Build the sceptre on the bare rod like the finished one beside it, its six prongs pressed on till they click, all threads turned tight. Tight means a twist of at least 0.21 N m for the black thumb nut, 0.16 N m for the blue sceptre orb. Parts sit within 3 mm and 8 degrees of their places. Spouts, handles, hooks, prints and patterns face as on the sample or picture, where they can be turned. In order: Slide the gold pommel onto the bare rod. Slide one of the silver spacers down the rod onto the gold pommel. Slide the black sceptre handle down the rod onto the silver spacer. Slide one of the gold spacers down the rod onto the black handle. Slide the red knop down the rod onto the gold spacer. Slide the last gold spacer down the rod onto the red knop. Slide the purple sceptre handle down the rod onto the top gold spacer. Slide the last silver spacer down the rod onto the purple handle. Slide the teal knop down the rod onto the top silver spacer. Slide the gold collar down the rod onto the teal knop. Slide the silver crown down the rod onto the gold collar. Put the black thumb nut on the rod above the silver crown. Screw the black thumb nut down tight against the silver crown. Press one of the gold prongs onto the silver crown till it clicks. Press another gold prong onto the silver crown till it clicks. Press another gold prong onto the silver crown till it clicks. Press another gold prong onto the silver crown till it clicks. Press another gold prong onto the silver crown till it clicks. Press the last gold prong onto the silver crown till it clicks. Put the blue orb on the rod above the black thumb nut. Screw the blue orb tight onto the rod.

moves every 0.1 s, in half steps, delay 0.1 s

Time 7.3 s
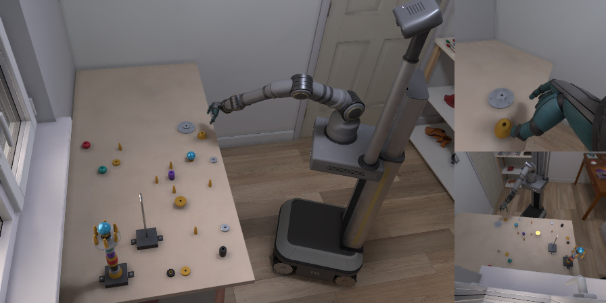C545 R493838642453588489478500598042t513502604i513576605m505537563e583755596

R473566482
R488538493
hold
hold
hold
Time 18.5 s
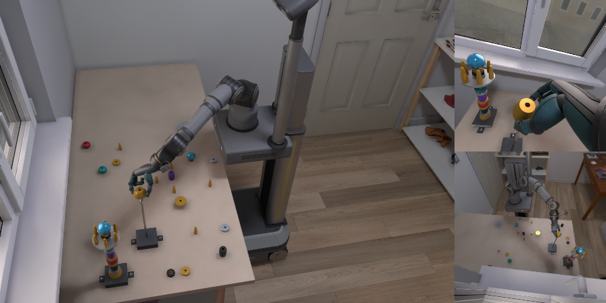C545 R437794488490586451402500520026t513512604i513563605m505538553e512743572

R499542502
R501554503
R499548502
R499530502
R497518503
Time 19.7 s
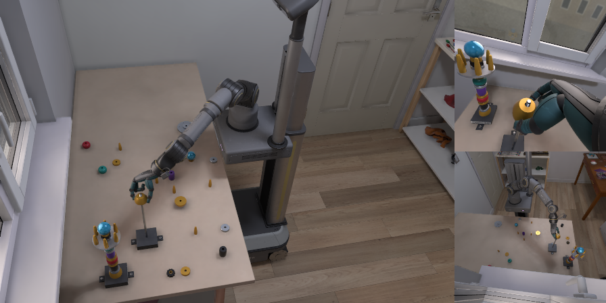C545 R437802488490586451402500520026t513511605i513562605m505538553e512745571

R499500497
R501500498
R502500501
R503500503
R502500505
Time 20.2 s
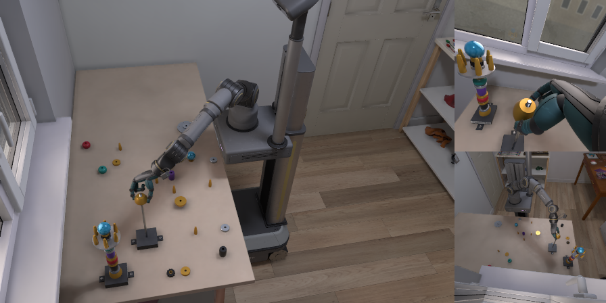C545 R437802488490586451402500520026t512511604i513563605m505538553e512745571

R500500506
R497500507
R495498507
R494498504
R494500500
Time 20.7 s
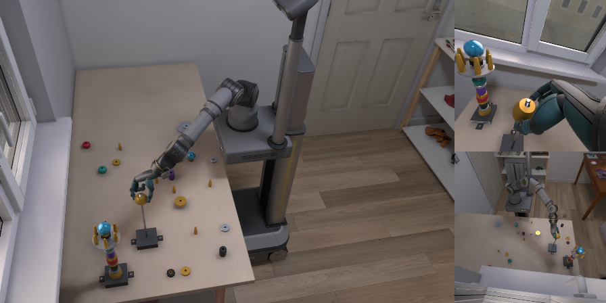C545 R437802488490586451402500520026t513511605i513562605m505538553e512745571

R496502500
R498506499
hold
hold
R499500502
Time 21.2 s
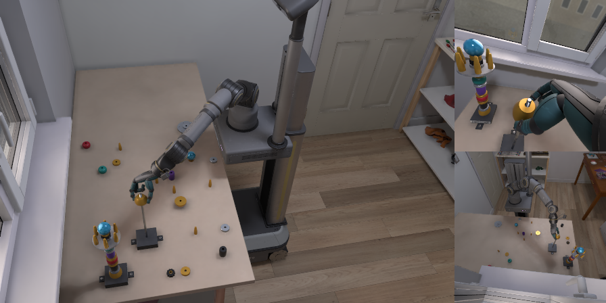C545 R437803488490586451402500520026t513511605i513562605m505538553e512745571

hold
hold
hold
R499532502
R499566502
R499606502
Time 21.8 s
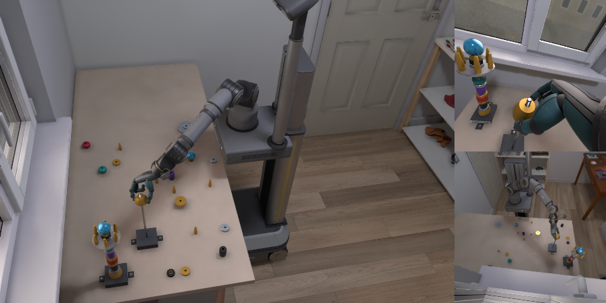C545 R437805488490586451402500520026t513511605i513562605m505538553e512746570

R499628502
R499640502
R499644502
R499644502
R499642502
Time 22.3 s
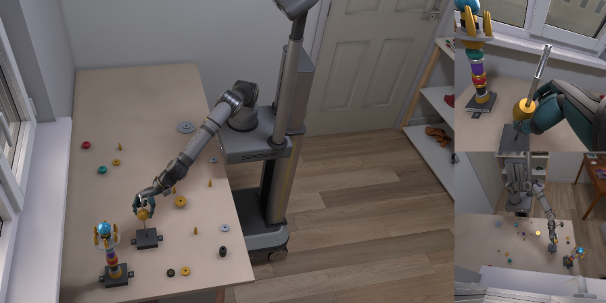C545 R437827488490587451402500520026t513511605i513562605m505538553e512755564

R499636502
R499624502
R499598502
R499570502t500512499i501490499
R499538502500498500500t500504500i500497500
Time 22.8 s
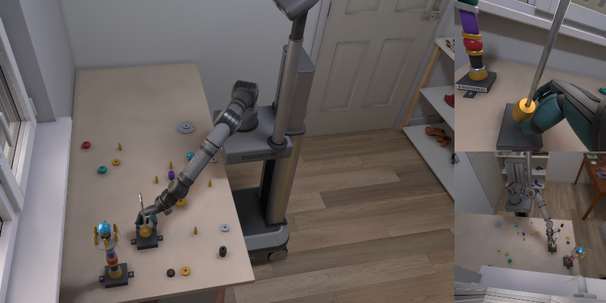C545 R437854488490587451402500520026t513511604i513562605m505538553e512775559

R499518502t500499500i500501500
Rt500499500
Rt500498500i500502500
Rt500498500i500502500
Rt500494500i500507500m500500501
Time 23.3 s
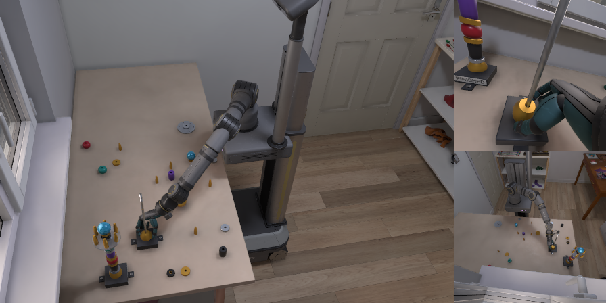C545 R437857488490587451402500520029t513509605i513565605m505538553e511777559

Rt500491500i500509500m500499505
Rt500491500i500509500m500500505
Ri500507499m500500505
R498498504t499497499m500500505
R504492526t499502500i499501500m500499504
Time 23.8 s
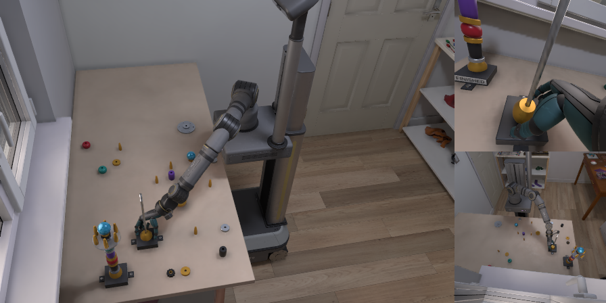C545 R437857488490587451402500520043t513500605i513575605m505537558e512777559

R508484549t500505501i500493501
R511484552t500511501i500487501m500500498e523448501
R505486539t501514500i501485500m500500497e501456507
Rt500499499i500505499m500500501e480470511
R500498506t500495499i500510500e468478515
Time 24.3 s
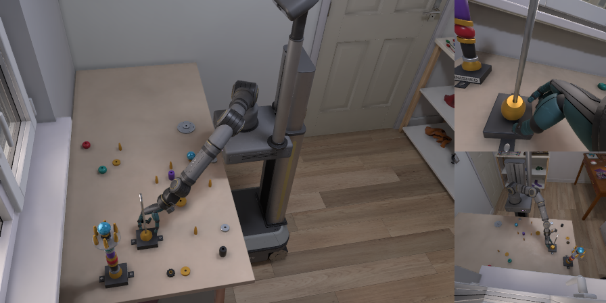C545 R439856494490586451402500520029t513509605i513565606m505537560e515770559

Re461482516
Re453484519
Re449484524
Re443486528
Re437490532
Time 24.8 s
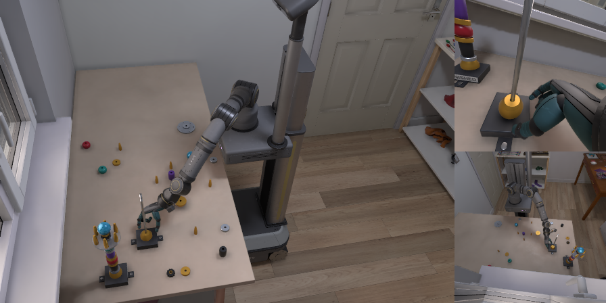C545 R439856495490587451402500520038t513505604i513575606m505537562e505766563

R499498502e433496535
Re432502539
Re430508544
Re429518546
Re430526549
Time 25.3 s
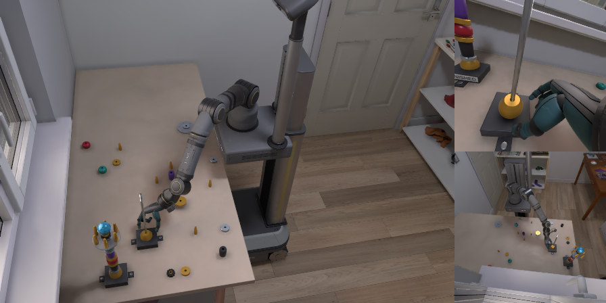C545 R439856495490587451402500520038t513505604i513575606m505537562e492766571

Re432536550
Re435544551
Re440554551
R511490509498506499500t500502500i500497500e452540547
R539476527498518499500t500505500i500498500e469508537
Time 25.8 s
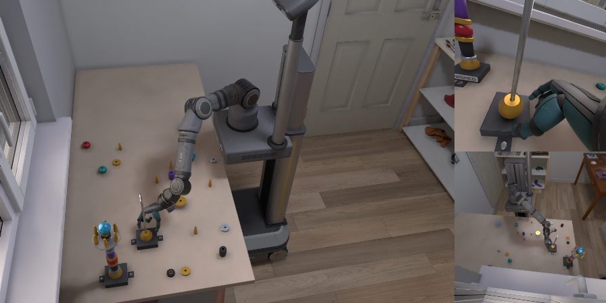C545 R439856495490587451402500520038t513505604i513575606m505537562e482772579

R570464540498530499500t500502500i500500499
R597460538500540500500t500502500i500499500
R616460529500544500500t500507500i500493500m500500499
R630464520500544500500t500499500i500498500m500500501
R639470515500538500500t500498500m500500501e542486457
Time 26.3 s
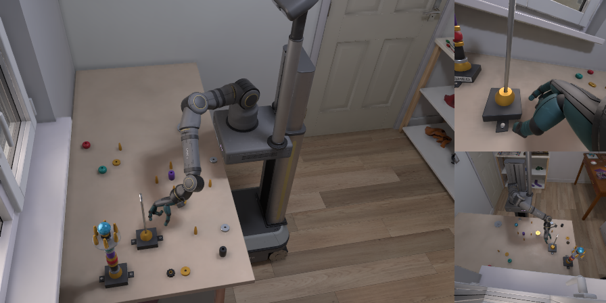C545 R451850500482586453407500537032t513509604i513571605m505537562e480770582

R646478513502528501500e527518466
R649486512e507562479
R647494511503502499500i500501500m500500499e497592486
R642500512500490500500
R640508513498478499500
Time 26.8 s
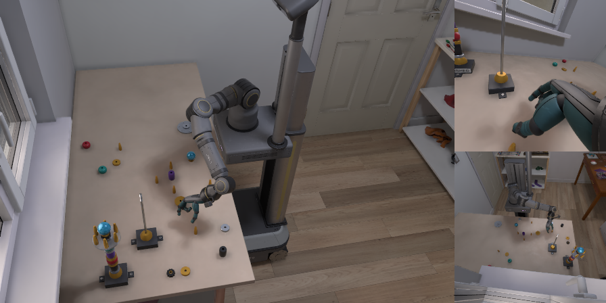C545 R478846503474587458415500553034t513507604i513571605m505537563e484775576

R638516512498466499500e511562489
R627524512500458500500e514548488
R615528511500454500500e513534490
R600530509500452500500
R583534509500458500500
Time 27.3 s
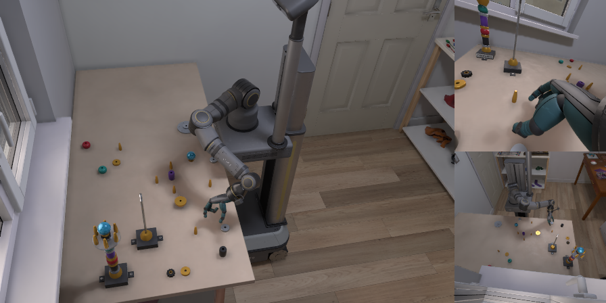C545 R504849504483586453406500534034t513507604i513572605m505537562e486787574

R560538508501466498500
R539536505501476498500
hold
R507512503
hold
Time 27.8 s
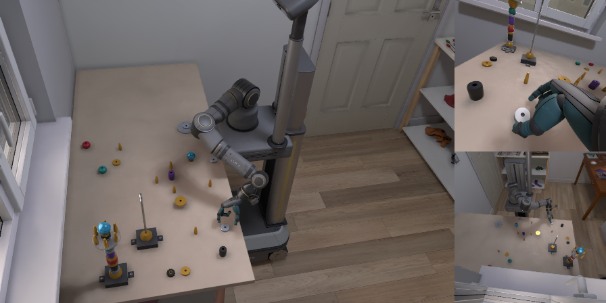C545 R517856505494587450401500512034t513507604i513572605m505537562e488789572

hold
hold
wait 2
R489512500
R481528499
R478540500
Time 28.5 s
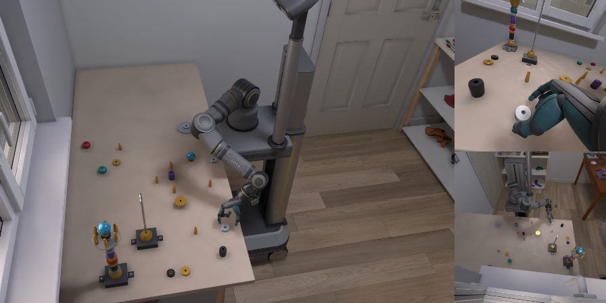C545 R517857505495587450401500512034t513507604i513572605m505537562e488789572

R485542500t500503500i500497500
R491530501t500505500i500495500
R497518501t500505500i500495500
Rt500505500i500495500
Ri500495500
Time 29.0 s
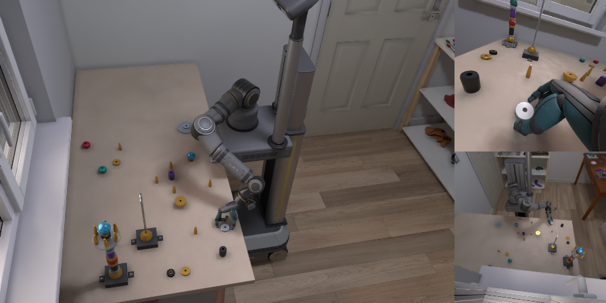C545 R514863505495587450401500512027t513512604i513567605m505537562e488791572

Rt500504500
Rt499504500i499495500
Rt499504500
Rt499504500i500495500
Rt499504500i500495500
Rt499504500i500494500
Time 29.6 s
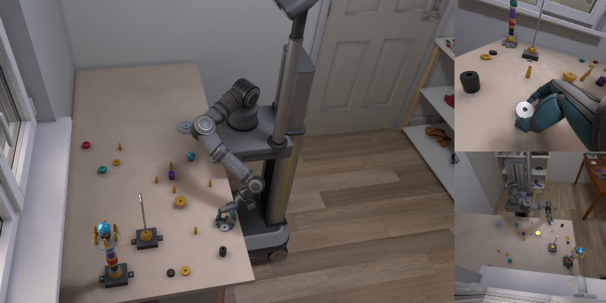C545 R514863505494587450401500512021t513516605i513564606m505536562e488791572

R499500502t499505500i500494500
R496476500500496500500t499500500i500498500
R491448501500488500500t500504499i501493499e475470518
R480426500500476500500t501509498i501489498m500500498e457454536
R470420500500462500500t500508498i500493498m500500497e444442552
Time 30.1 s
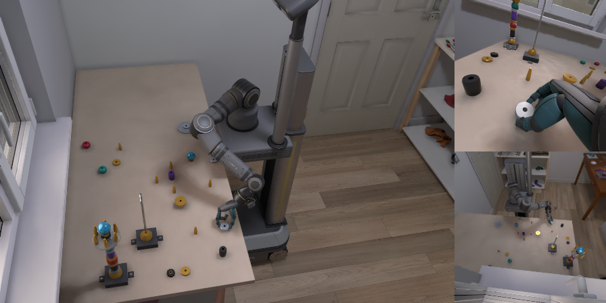C545 R514860505496587450400500509019t513517605i513561606m505536562e487790573

R461428501500452500500t500506499i500495499e443434565
R457438499500448500500m500500497e443434574
R452442500500446500500
R449442498500446500500m500500497
R442438500498444499500
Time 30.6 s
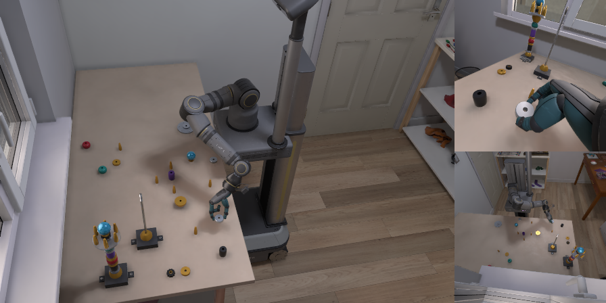C545 R507846504511587452403500477018t513518604i513561606m505537558e476778585

R436434497498444499500
R423422498498446499500
R410410497500450500500
R398396494500462500500
R392390494498474499500
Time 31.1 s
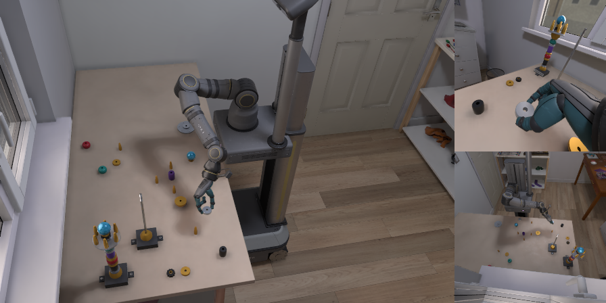C545 R493833504528587459417500445018t513518604i513561606m505536556e470765604

R388386492498494499500
R387388490498512499500e518450534
R392394490498530499500e518462514
R396402489500542500500e518470499
R405414489500550500500
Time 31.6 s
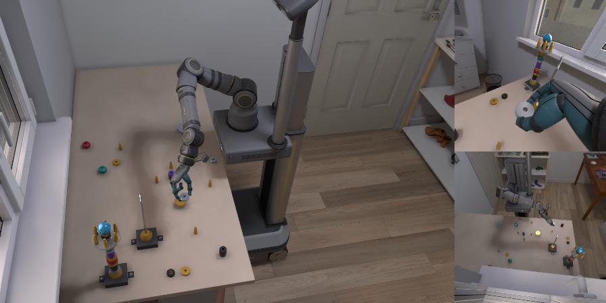C545 R470810502526586457414500448018t513518604i513561606m505536556e474752614

R412424487500554500500
R419436486500554500500
R424442486499556502500t501505499
R426446484499556502500t501506499i501494499
R430448482499556502500m500501499
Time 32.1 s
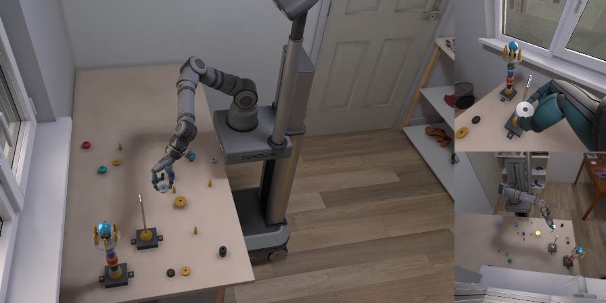C545 R455798499511587451402501478018t513518604i513561606m505536556e477748609

R432452482500554500500
R436456482500552500500t500507499i500493499e518512432
R444464483500544500500t500509498i500491498m500500499
R455472488499536502500t500505499i500495499
R473482493499524502500t500506499i501493499
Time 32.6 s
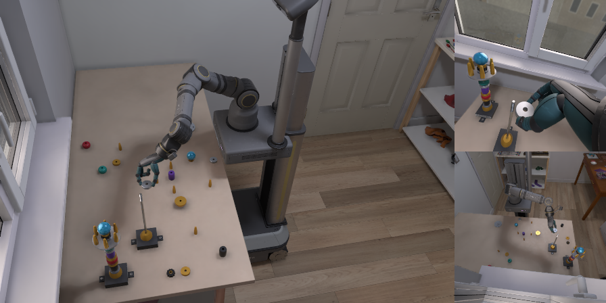C545 R441789495493587450401501515018t513518604i512561605m505537554e481749595

R486490498t500505499i501495499
Rm500500501
hold
hold
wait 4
R496500483
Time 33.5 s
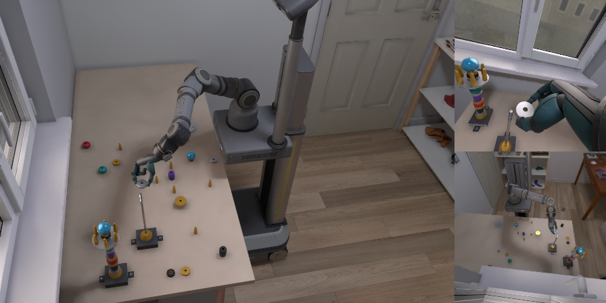C545 R439788495490586451402500520019t513517604i512561605m505537555e482749592

R494504467
R493514460
R495524465
R498528480
R498528490
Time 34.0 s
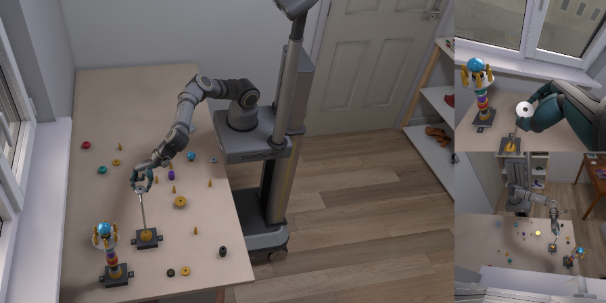C545 R438791488490587451402500520019t513517604i512561605m505537555e484754586

R498518499
hold
hold
hold
hold
R499522502
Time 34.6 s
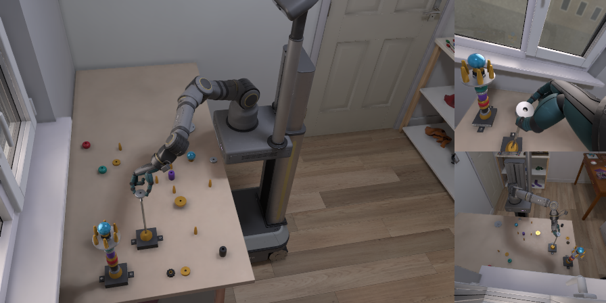C545 R438793488490586451402500520019t513517604i512561605m505537555e484754585

R501544503
R501554503
R499548502e489520500
R497530503
R495518502
